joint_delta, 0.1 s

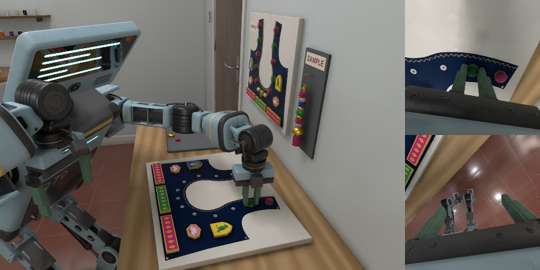R joints 152 51 -76 125 -55 108 -99, 357 -213 219, 0 0 -100, 0 -100 0, 110. L joints 125 7 -79 41 -98 97 -27, 691 123 36, 0 0 -100, 87 49 0, 22. Torso joints 273. Base. Camera 811 -576 590, -33 84 -43, 93 36 -1

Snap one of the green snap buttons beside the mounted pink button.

R500500500500499500500500 L503495501489500501497479 B500500500
